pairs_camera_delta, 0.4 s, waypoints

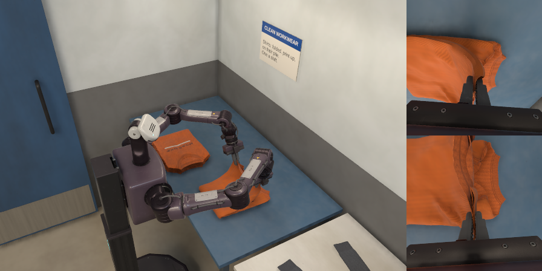R 284 259 1857, -7 56 82, 89 -34 31, 5. L 190 154 2007, 24 91 33, 89 -34 31, 5. Base. Camera 2237, -1 -81 -58

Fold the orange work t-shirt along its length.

R: position x=+20 y=+25 z=+30 rotation rx=-2.6 ry=-2.8 rz=+4.5 grip=-4 | L: position x=+20 y=+23 z=+30 rotation rx=-2.3 ry=-2.9 rz=+4.2 grip=-5 | base forward=+0 left=+0 turn_left=+0.0
